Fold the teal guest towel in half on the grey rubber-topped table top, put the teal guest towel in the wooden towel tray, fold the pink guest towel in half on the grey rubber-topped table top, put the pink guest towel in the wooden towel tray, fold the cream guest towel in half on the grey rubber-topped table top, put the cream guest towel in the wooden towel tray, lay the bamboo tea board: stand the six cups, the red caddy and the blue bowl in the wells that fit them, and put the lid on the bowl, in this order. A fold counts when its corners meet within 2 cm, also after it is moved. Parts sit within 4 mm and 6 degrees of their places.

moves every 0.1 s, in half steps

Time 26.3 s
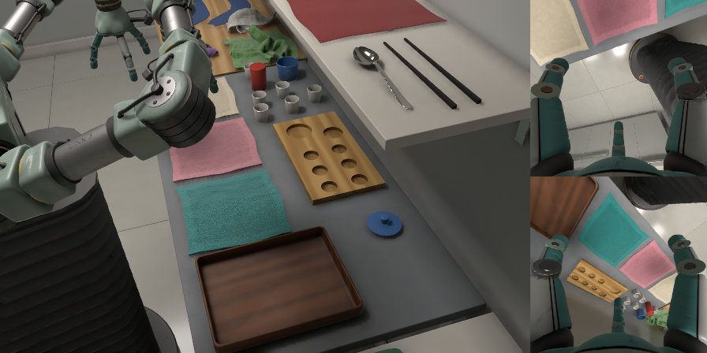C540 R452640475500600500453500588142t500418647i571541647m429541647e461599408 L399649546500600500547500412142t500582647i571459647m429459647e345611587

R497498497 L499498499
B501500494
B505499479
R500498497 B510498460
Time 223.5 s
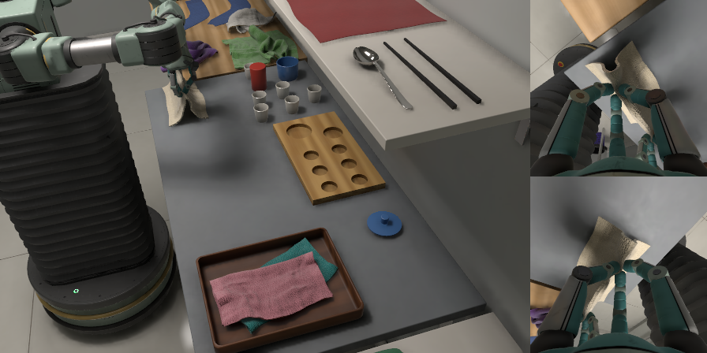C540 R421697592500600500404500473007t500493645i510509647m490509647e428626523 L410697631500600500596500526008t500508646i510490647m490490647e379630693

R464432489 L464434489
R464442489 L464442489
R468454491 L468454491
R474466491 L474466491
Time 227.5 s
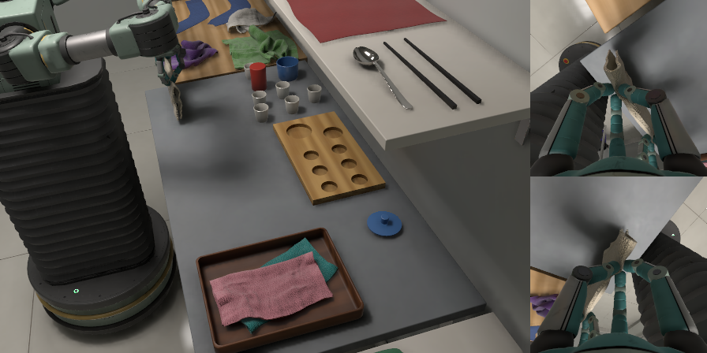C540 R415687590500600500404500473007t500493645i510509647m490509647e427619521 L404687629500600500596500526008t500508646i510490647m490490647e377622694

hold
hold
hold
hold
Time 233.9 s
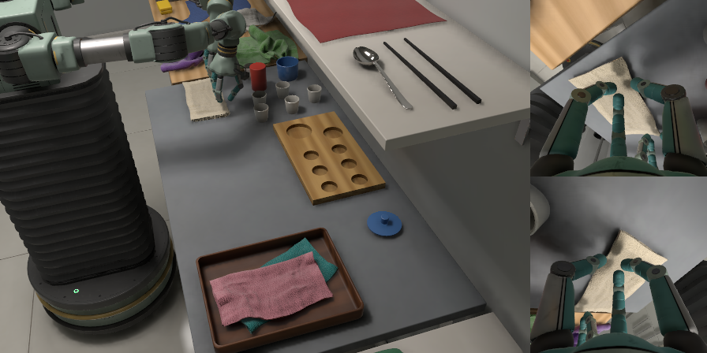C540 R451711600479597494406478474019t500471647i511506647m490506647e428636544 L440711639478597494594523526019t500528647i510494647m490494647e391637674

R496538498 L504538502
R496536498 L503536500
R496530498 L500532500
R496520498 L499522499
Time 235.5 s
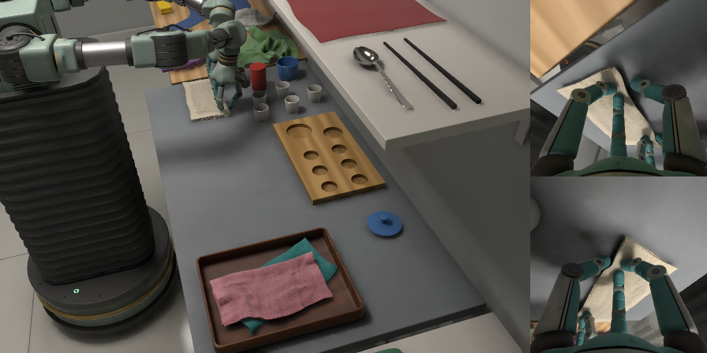C540 R451718600479598494406478474015t500478649i510506647m490506647e428640545 L441718639478597494594522526018t500528647i510494647m490494647e392642672

hold
hold
hold
Lt500501499
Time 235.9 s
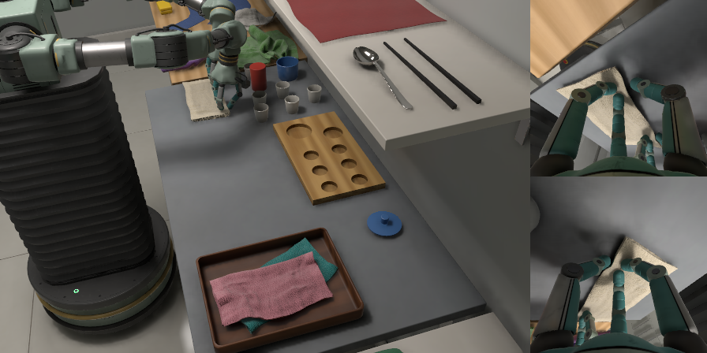C540 R451718600479598494406478474015t500478649i510506647m490506647e428641545 L441718639478597494594522526018t500528647i510494647m490494647e392642672

hold
hold
Lt500500501
Lt500500501
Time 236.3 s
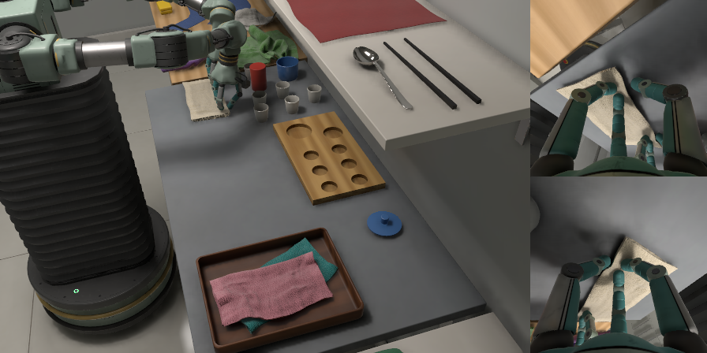C540 R451718600479598494406478474015t500478649i510506647m490506647e428641545 L441718639478597494594522526019t500529646i510494647m490494647e392642672

hold
Lt500494503
Lt500491501
Lt500492501
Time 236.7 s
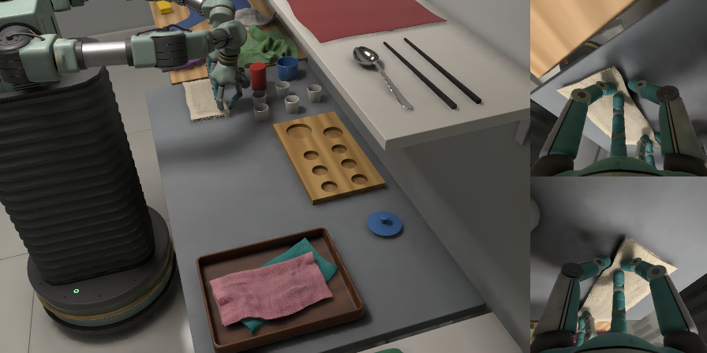C540 R451718600479598494406478474015t500478649i510506647m490506647e428641545 L441718639479598494594522526015t500523648i510494647m490494647e392642672

hold
Lt500497500
Lt500496500
Lt500495500
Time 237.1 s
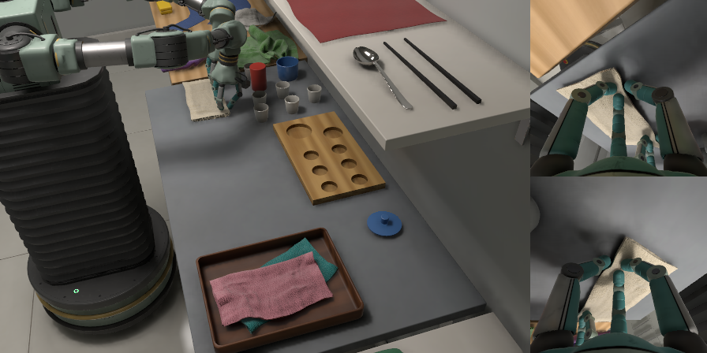C540 R451718600479598494406478474015t500478649i510506647m490506647e428641545 L441718639478597494594522526011t500518648i510495646m490494647e392642672

hold
hold
hold
R493502495500500494500 L496498498502500496500
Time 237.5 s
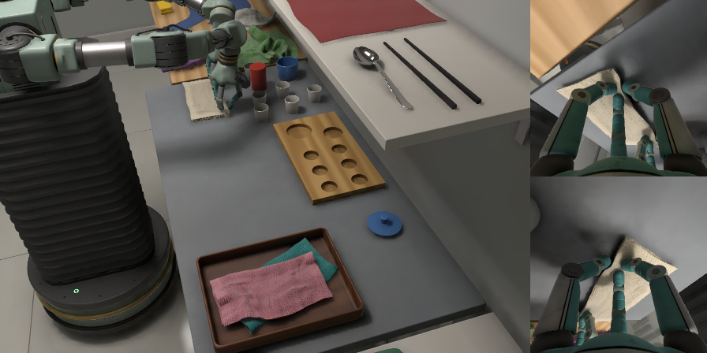C540 R451718600479598494406478474015t500478649i510506647m490506647e428641545 L441718639478597494594522526010t500516648i510494647m490494647e392642672

R492502497502500487500 L496498498503500492500
R492500497504500486500
L496496498502500493500
Rt500501500
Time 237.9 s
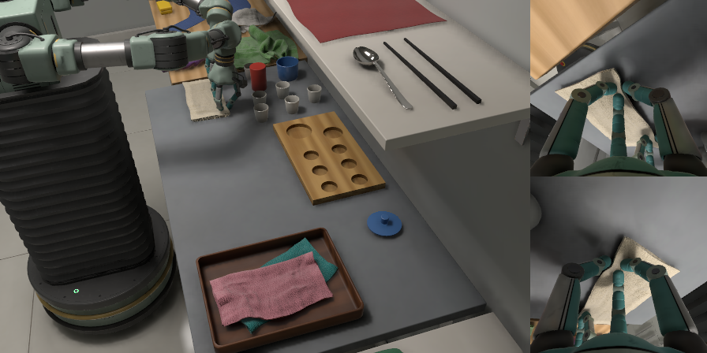C540 R451718600485599495405485473014t500478649i510505646m490505647e428640542 L441718639482598495595519526010t500516648i510495647m490494647e391642674

Rt500501500
hold
hold
Rt500517494
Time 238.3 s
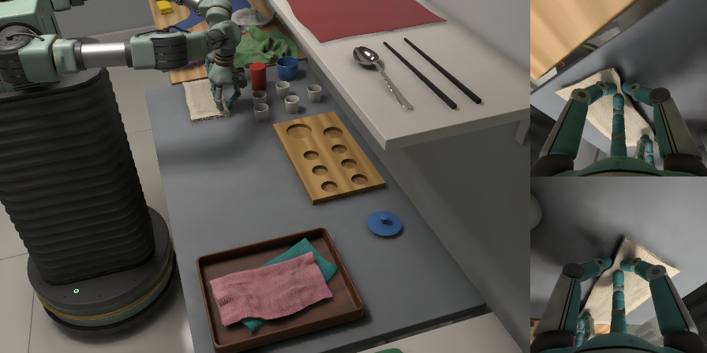C540 R451718600485599496405485473013t500479649i510506646m490506647e428640542 L441718639483598495595518526010t500515648i510494647m490494647e391642674

hold
Rt500517493
Rt500513494
hold
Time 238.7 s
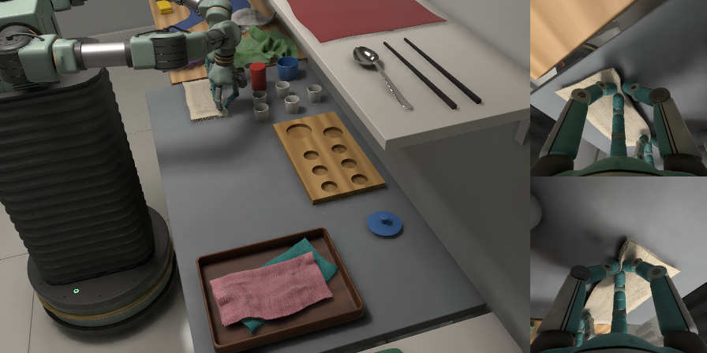C540 R451718600485599496405485473006t500492645i510508647m490508647e428640542 L441718639483598495595518526010t500515648i510494647m490494647e391642674

hold
hold
hold
hold
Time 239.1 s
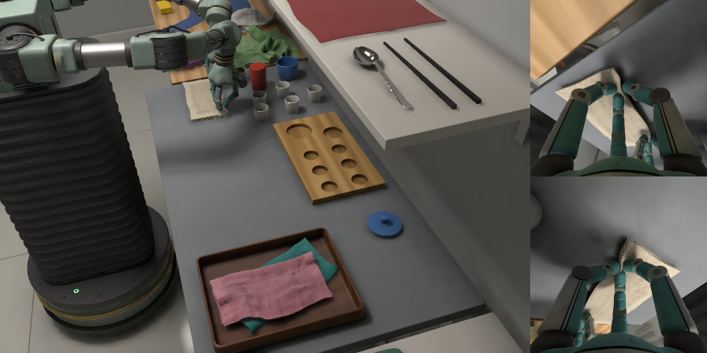C540 R451718600485599496405485473006t500493645i510508647m490509647e428640542 L441718639483598495595518526010t500515648i510494647m490494647e391642674

Lt500482492
hold
hold
hold
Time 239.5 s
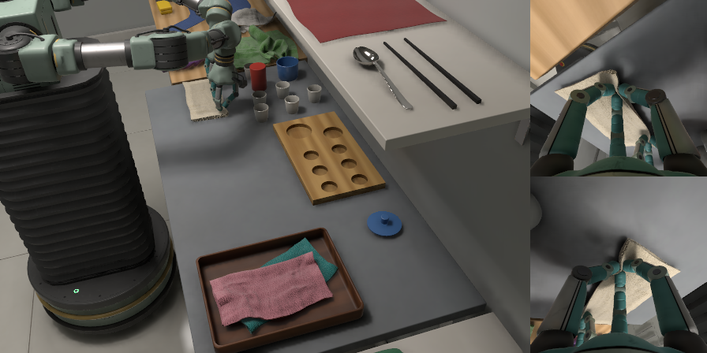C540 R451718600485599496405485473006t500493645i510508647m490509647e428640542 L441718639483598495595518526007t500509646i510491647m490491647e391642674

hold
hold
hold
hold
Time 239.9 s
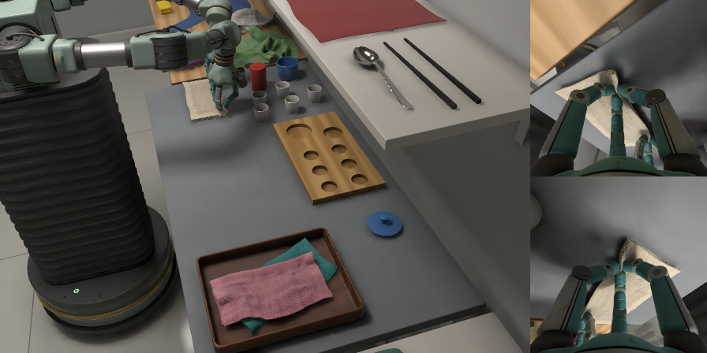C540 R451718600485599496405485473006t500493645i510508647m490509647e428640542 L441718639483598495595518526007t500508646i510491647m490491647e391642674

hold
R496492498 L496492498
R495486497 L493484498501500499500
R490476495 L489474496502500496500
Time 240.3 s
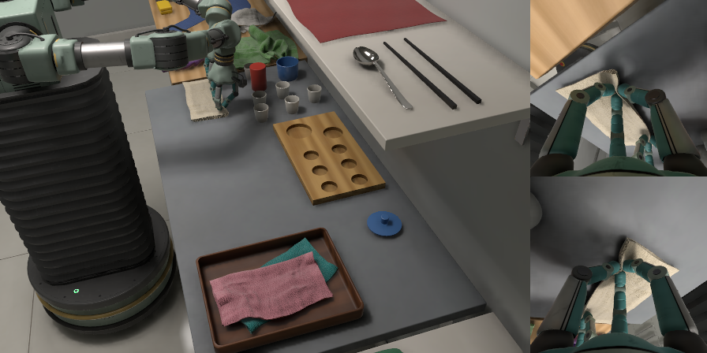C540 R450717599485599496405484473006t500493645i510509647m490509647e428639541 L441717639483598495595518526007t500508646i510490647m490491647e391641674

R485466495500500497500 L483464496
R478454493502500496500 L475454493502500493500
R469442490502500493500 L465442491502500493500
R460432488503500492500 L453432486503500492500
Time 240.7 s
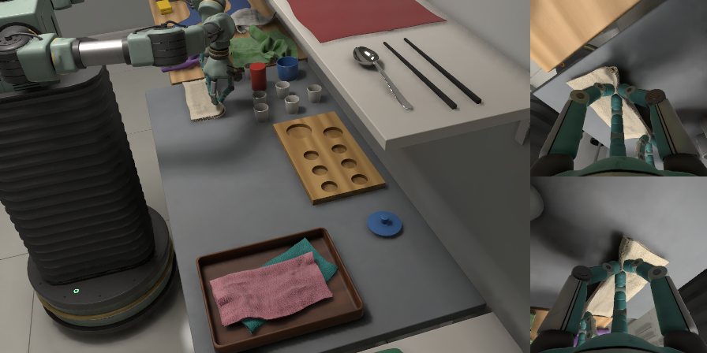C540 R447711599487599496405487473007t500493645i510509647m490509647e429635538 L437711638486599496595514526007t500508646i510490647m490491647e389637679

R450422486503500492500 L444422482502500490500
R443416481502500490500 L436418482504500489500
R437412481502500490500 L430414479504500489500
R433412479504500489500 L429412480504500489500
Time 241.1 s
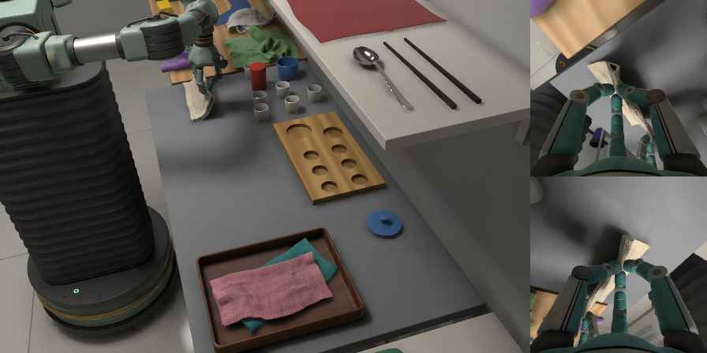C540 R439698596493600498404493473007t500494645i510509647m490509647e429627531 L428698636492600498596508527007t500508646i510490647m490491647e384629686

R433412479504500489500 L430412479504500489500
R437412481504500489500 L436412482504500489500
R444414482502500490500 L444414482504500489500
R456420486 L454418487
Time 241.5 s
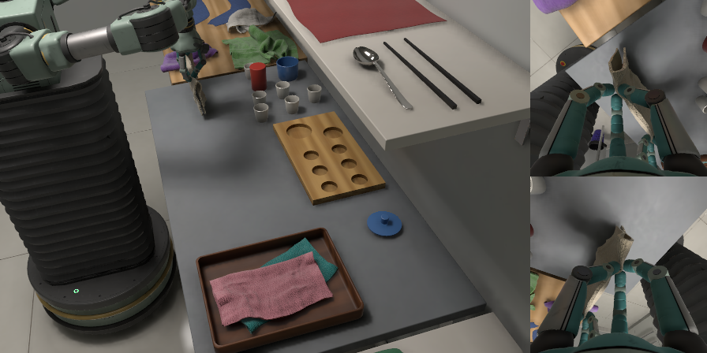C540 R430685594499600500404499473007t500494645i510509647m490509647e427618525 L419685633499600500596501527008t500508646i510490647m490491647e380621690

R464426489 L464426489
R475440493 L475440493
R483454496 L485456495
R492472497500500500500 L492472497
